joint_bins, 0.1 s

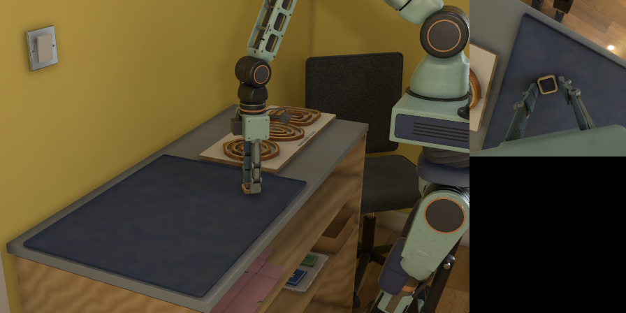R joints -6 50 23 113 -42 26 21, 427 192 32, 0 1 -100, -65 76 1, 52. Torso joints 433. Base. Camera -189 1521 693, 41 -83 -38, -89 -45 0

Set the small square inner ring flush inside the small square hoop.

128 128 128 128 128 128 128 23 128 128 128 128
